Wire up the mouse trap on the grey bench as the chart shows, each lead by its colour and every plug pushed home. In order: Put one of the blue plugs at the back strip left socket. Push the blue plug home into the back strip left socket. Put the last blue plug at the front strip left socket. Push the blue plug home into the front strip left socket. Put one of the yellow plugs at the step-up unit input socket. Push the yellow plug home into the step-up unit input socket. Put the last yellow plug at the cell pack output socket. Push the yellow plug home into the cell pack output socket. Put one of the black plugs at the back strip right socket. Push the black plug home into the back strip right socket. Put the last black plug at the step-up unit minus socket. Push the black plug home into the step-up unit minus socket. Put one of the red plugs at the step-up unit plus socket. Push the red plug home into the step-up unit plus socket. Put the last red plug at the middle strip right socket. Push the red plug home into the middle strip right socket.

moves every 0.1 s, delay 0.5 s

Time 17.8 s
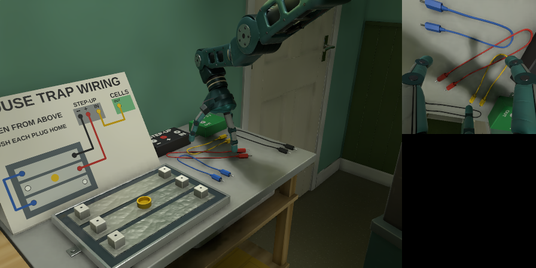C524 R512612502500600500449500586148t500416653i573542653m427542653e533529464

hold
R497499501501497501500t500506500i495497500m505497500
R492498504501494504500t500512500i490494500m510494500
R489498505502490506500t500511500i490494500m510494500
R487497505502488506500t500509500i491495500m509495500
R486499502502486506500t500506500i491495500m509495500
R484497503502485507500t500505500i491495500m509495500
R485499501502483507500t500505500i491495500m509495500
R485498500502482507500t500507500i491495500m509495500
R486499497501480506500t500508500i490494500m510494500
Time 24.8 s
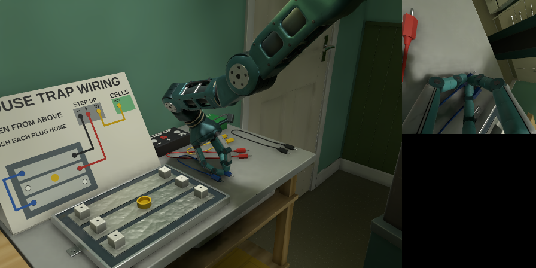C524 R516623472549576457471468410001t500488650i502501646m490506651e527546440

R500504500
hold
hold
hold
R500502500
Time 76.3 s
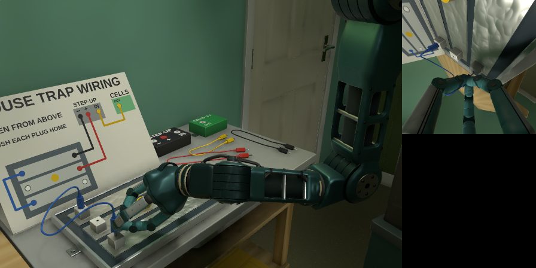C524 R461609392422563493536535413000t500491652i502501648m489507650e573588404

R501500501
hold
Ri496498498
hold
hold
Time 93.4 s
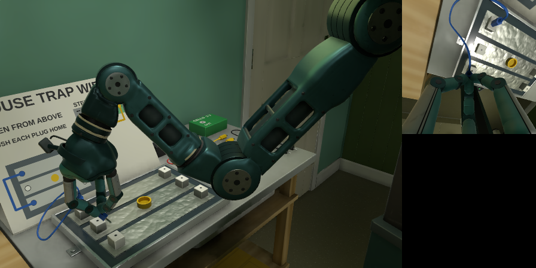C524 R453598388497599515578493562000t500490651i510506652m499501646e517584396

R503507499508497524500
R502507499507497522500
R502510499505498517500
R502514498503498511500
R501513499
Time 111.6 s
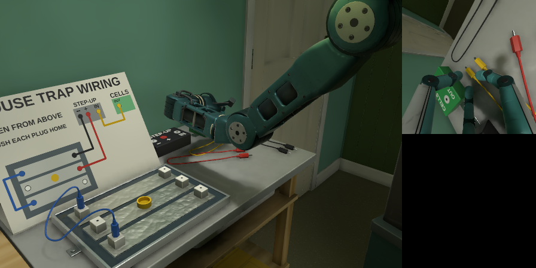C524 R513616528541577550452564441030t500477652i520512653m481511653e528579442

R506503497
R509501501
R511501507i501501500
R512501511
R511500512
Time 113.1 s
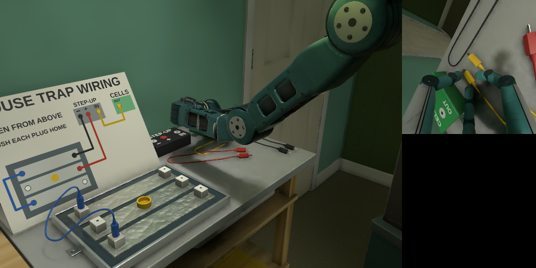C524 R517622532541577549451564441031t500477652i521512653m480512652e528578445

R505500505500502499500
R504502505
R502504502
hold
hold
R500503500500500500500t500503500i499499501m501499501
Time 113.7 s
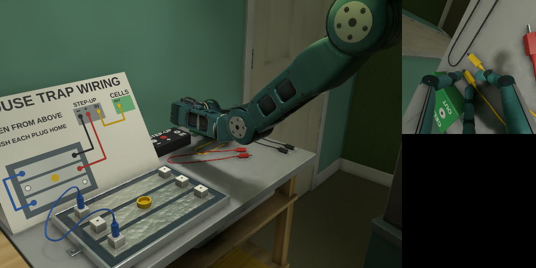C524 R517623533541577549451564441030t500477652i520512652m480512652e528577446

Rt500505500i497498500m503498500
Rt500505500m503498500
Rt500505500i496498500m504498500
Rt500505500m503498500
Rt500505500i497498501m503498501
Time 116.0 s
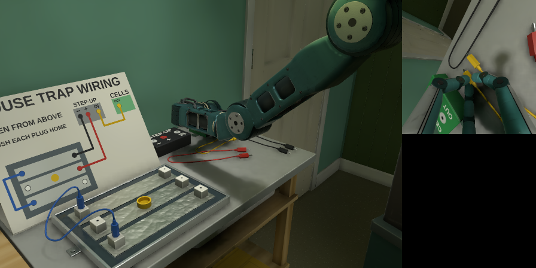C524 R518623534542576549450565442008t500493650i513507652m487507652e528576447

R500489500
R500486500t500501499i494496497m506497497
R500485500t500502499i492496496m507496496
R500490500t500503499i491495496m508495496
Rt500503499i490494495m509495495
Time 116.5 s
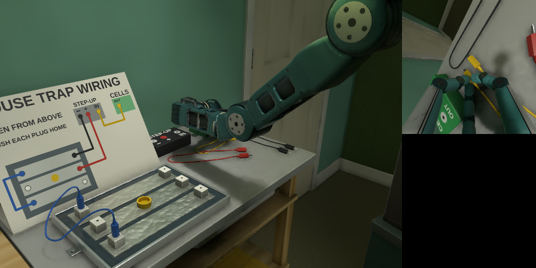C524 R518622534542576549450564442005t500493650i511507651m489506651e528576447

Rt500503498i489494494m510494494
Rt500503498i488493493m511494493
R499500499t500504498m512493493
R495505494t500501499i490494494m510494494
R492510489t500495503i498499499m502499500
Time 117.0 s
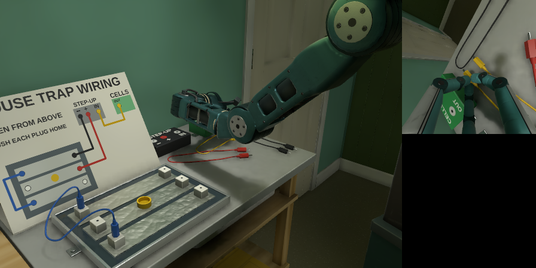C524 R518617534542576549450564442004t500495649i511506651m489506651e529577446

R494513491m502499499
R498512496t500499500i493496496m506496496
R500508500t500510494i483490489m517490489
R500504500t500512493i481489488m518489488
Ri481489487m519489487
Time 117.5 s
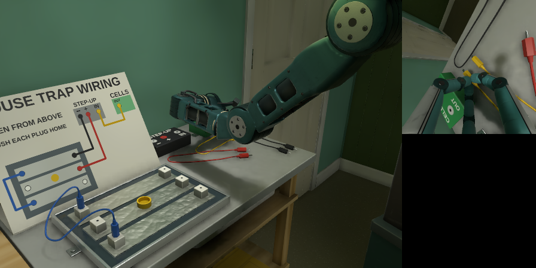C524 R517618532542576549450564442003t500496649i511506651m490506651e528577446

Rt500501499i487493492m512493492
Rt500495503i495497498m504497498
Rt500493503i498499499m502499499
hold
Rt500496501i499499499m501499499
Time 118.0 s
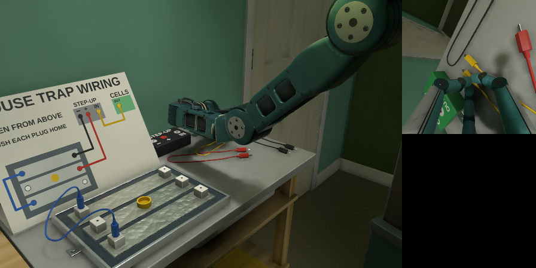C524 R516622530542576549450565442001t500498648i511506651m490506651e528577445

Rt500494502i502501500m498501500
R500500500t500489502i507504501m493504501
Rt500487501i508505501m491505501
hold
hold
hold
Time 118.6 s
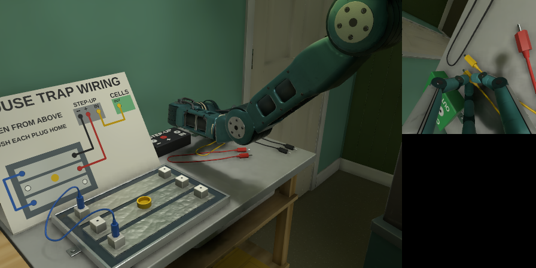C524 R516622530542576549450565442007t500491651i511507652m489506651e528577445

hold
hold
R500499500
hold
R500499500
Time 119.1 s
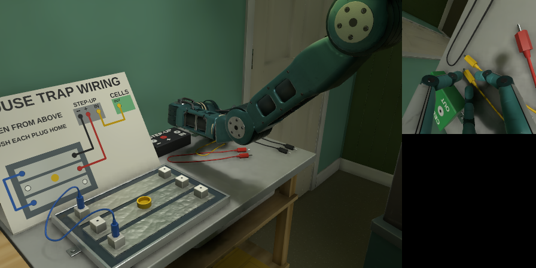C524 R516622530542576549450565442029t500477652i519511653m480511652e528577445

hold
hold
hold
hold
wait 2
R500498500
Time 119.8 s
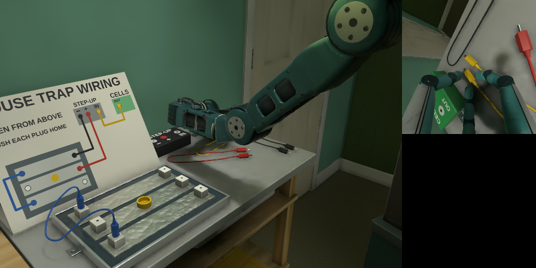C524 R516622530542576549450565442030t500477652i520511653m480512652e528577445

R501497500500501500500
R504499503500505500500
R506501507500510500500
R505502506500508500500
R502503502
R500505499
R500504500
R500503500
R500503500i501501500
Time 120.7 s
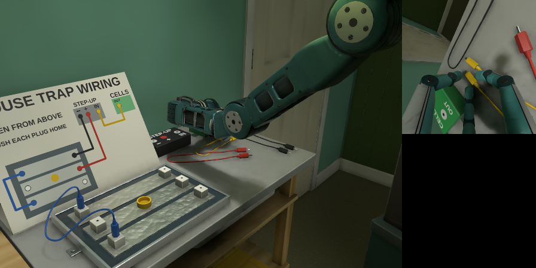C524 R517622532545576546446565446030t500477652i520511653m480512652e525573449

hold
hold
Ri502501501m499501501
Rt500504501i497498501m503498501
hold
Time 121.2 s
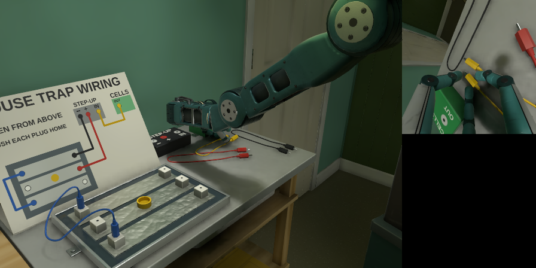C524 R518623532547576545445565448029t500477652i519511652m480511652e523569451

Rt500505500i496498500m504498500
Rt500506500i496498500m504498500
Rt500506500i496498500m504498500
Rt500505500i496498500m504498500
Rt500502500i499499500m501499500
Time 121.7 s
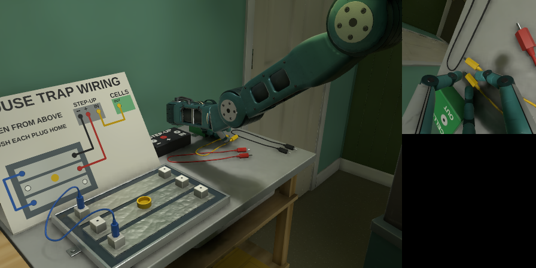C524 R518623532547576545445565447028t500477652i519511652m481511652e523569451

Rt500507496i491495495m509495495
Rt500516491i479488487m521488487
Rt500523486i470482477m531482477
hold
Rt500507495i476486483m523487483
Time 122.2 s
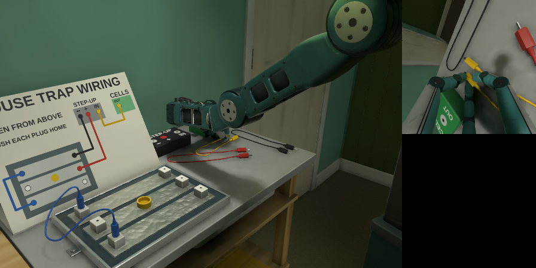C524 R518623532547576545445565447014t500486653i514508653m486508653e523569451

Rt500506496i477487484m522487484
R500503500i477486483m523487483
Rt500507495i476486482m524486482
Ri475486482
R501504500
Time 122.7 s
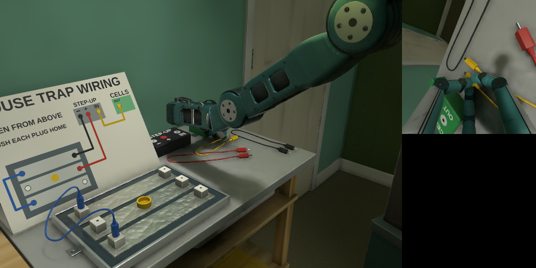C524 R518623532547576545445565447000t500500646i510506651m490506651e523569451

Rt500508495i475485481m525486481
R500505500i474485480m526485480
Rt500509494
R500503500
R501499500i473484479m527485479
R501495500t500510493i472484478m527484478
R500491500
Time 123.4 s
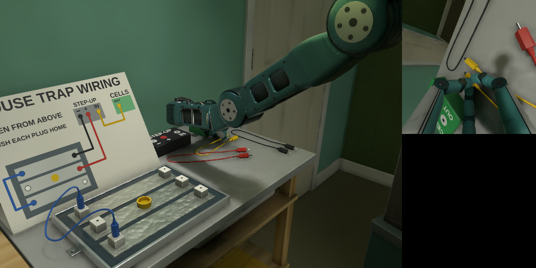C524 R518623532547576545445565448000t500500646i510506651m490506651e523569451

R500487500
R500484500
R500486500
R500493500
hold
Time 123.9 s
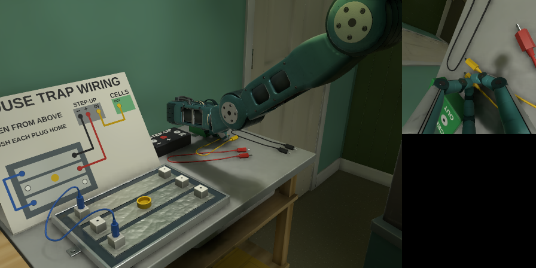C524 R518622532547576544445564447000t500500645i510506651m490506651e524571450

hold
hold
R500488499
R499475498
R498459494
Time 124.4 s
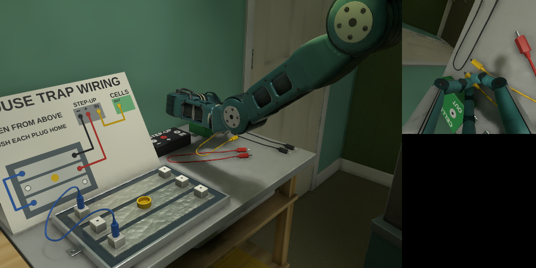C524 R518617532547576544445564447000t500500645i510506651m490506651e525572449

R498447489
R497440483
R496440479
R496440477
R495440477
R495439477
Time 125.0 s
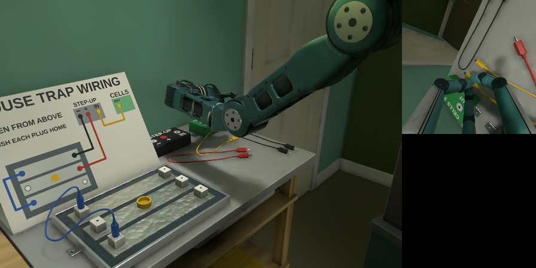C524 R518607531547576545445564447000t500500645i510506651m490506651e526574447

R495440477
R495440479
R495441481
R497441485
R498444488
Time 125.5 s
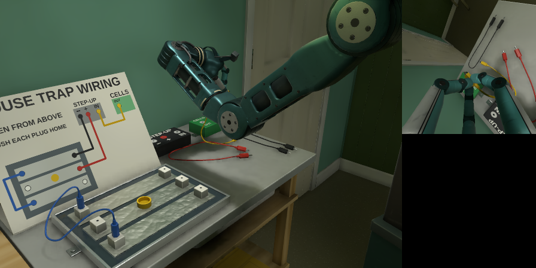C524 R516576521546577545445564447000t500500645i510506651m490506651e522573445

R499451492
R499459495
R502469500
R505478505
R511487510
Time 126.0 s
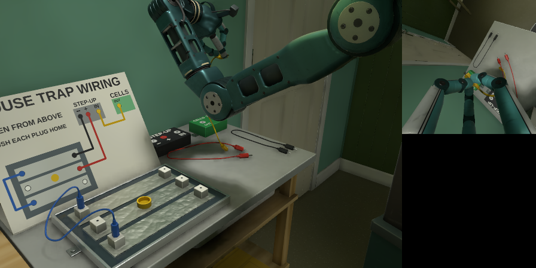C524 R514545510546576545445564447000t500500645i510506651m490506651e512561447

R516494515
R522498520
R526500525
R532500530
R536500533
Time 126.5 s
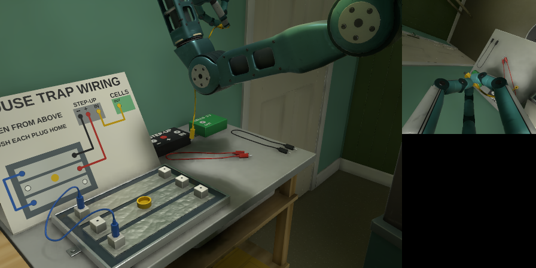C524 R514525508547576545445564447000t500500645i510506651m490506651e506548451

R537500535
R536500534
R533500530
R528500525
R521500520
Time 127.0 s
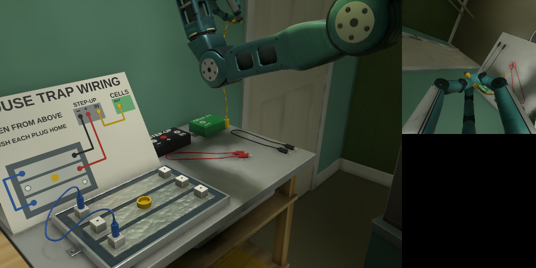C524 R526524520547576544445564447000t500500645i510506651m490506651e513547459

R516499516
R511499510
R507499506
hold
hold
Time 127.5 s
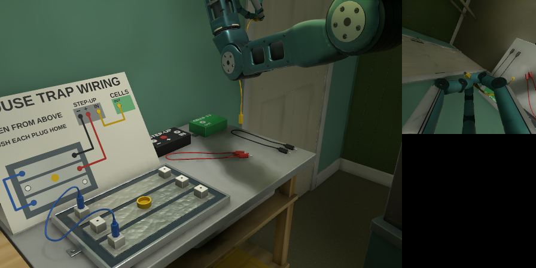C524 R543524537547577544445564447000t500500645i510506651m490506651e526546470

hold
hold
hold
hold
hold
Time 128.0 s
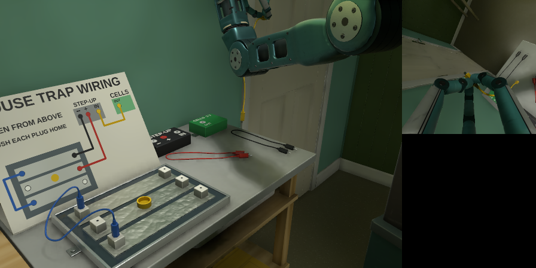C524 R548524542547576544445564447000t500500645i510506651m490506651e530545473

hold
hold
hold
hold
hold
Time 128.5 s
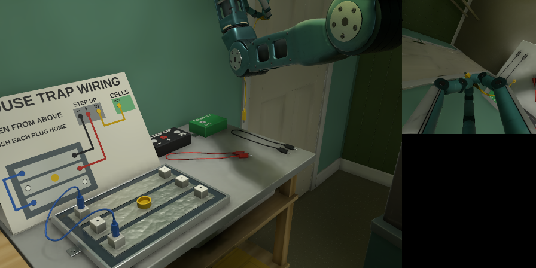C524 R548524542547576545445565447000t500500645i510506651m490506651e530545473

hold
hold
hold
hold
hold
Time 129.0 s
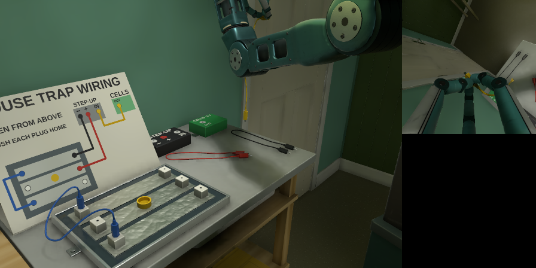C524 R548524542547576545445565447000t500500645i510506651m490506651e530545473

hold
hold
hold
hold
hold
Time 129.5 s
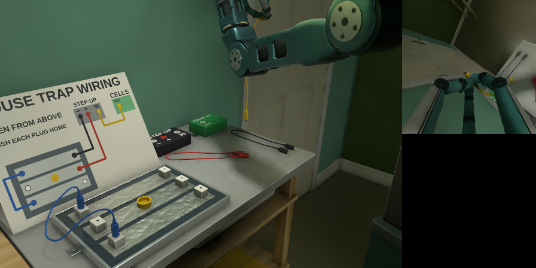C524 R548524542547576545445565447000t500500645i510506651m490506651e530545473

hold
hold
R500511500
R499523501
R498535500
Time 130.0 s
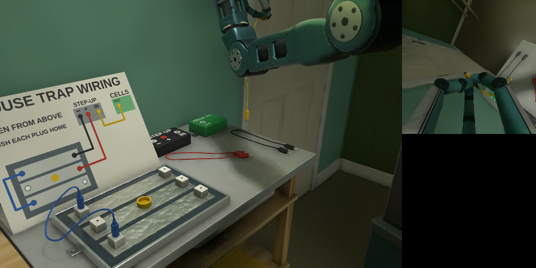C524 R548524542547576545445565447000t500500645i510506651m490506651e530545473

R495542499
R491545495
R486543489
R481537482
R475532476
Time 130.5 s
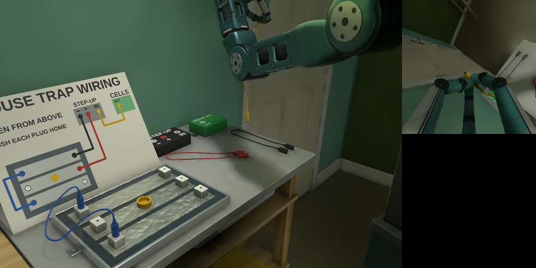C524 R548528542547576545445565447000t500500645i510506651m490506651e530548472

R471526473
R469522471
R469519470
R469519469
R469519470
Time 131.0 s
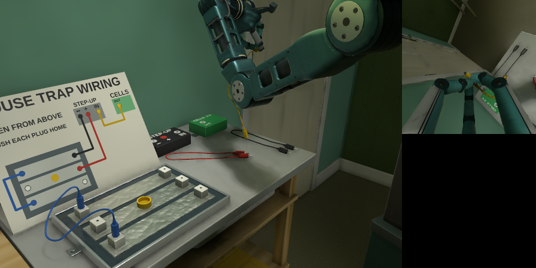C524 R542550538547576545445565447000t500500645i510506651m490506651e531563462

R469521473499500501500
R469525479496498505500
R470529485492495511500
R474530493488494518500
R477531500486495524500
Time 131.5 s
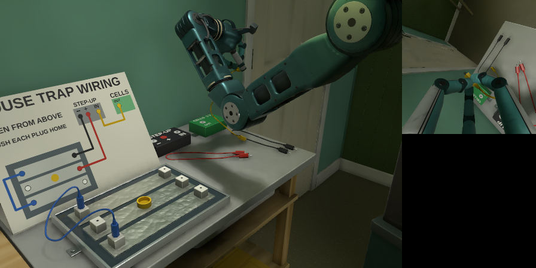C524 R527562522547576545445565447000t500500645i510506651m490506651e525572450

R480529506484497527500
R481528508483499528500
R481525509483502527500
R480523510484505527500
R480520512484508526500
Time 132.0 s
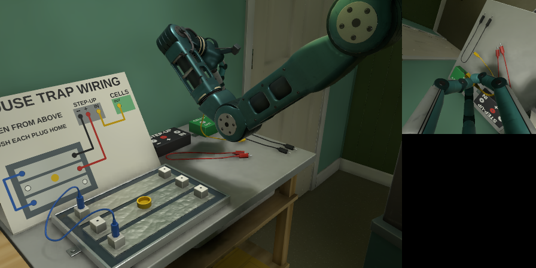C524 R511575512533586539440551438000t500500645i510506651m490506651e522574443

R480518513484509525500
R480517514483511525500
R480516515483512524500
R482515516483514523500
R483515516484515522500
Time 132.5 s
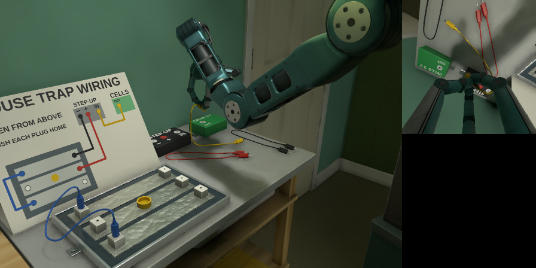C524 R499590514489599511427500431000t500500645i510506651m490506651e527570453

R486517516485515521500
R489518514486513518500
R493519510490509512500
R496518506495506507500
R499512503
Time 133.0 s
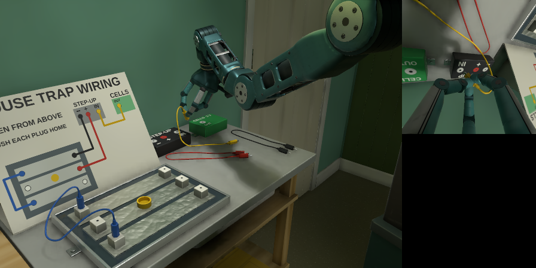C524 R487599520449585488426450455000t500501645i510506651m490506651e534562465

R500505501
hold
hold
hold
hold
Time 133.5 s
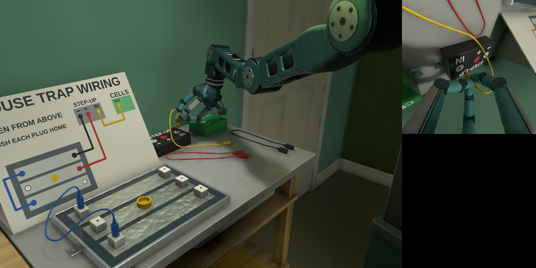C524 R481607526426566483437425482000t500501645i510506651m490506651e539555472

hold
R499503499
R499505499
R499506500
R499504501
R500504500
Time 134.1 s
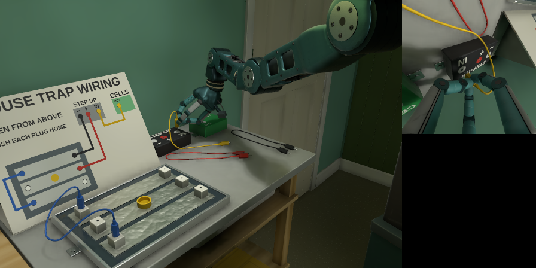C524 R481608526426565484437424483000t500501645i510506651m490506651e539556472

R500504500
R500505500t500509494
R500506500
Rm528484478
hold
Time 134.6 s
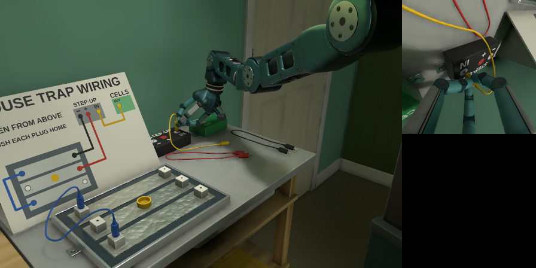C524 R481611526426565484437424483000t500501645i510506651m490506651e538555472

hold
hold
R500505499
R500507499
hold
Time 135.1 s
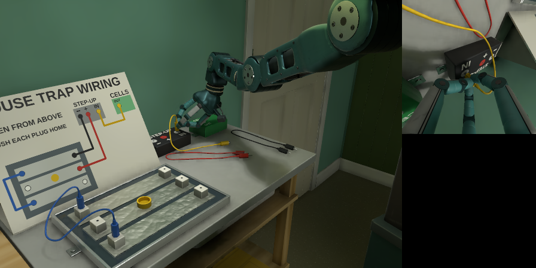C524 R481612526426565484437424482000t500501645i510506651m490506651e538555472

Rm527484478
hold
hold
R500502500t500504497i485491491m515491491
R500499500t500499500i499500500m501500500
